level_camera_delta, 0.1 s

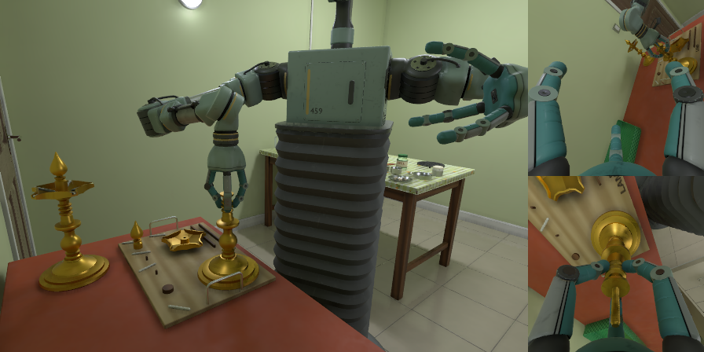R -88 259 705, 0 100 0, 93 0 -37, 22, tips 0 -19 146, 16 9 145, -17 10 145. L 268 7 496, -98 10 17, 20 43 88, 142, tips 0 82 147, 71 -41 147, -71 -41 147. Base. Camera 459, 0 25 97, 100 -1 0

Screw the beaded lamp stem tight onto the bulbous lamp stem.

R500499500500528500486t500520489i476486484m524483483 L500500500500500500500 B500500500
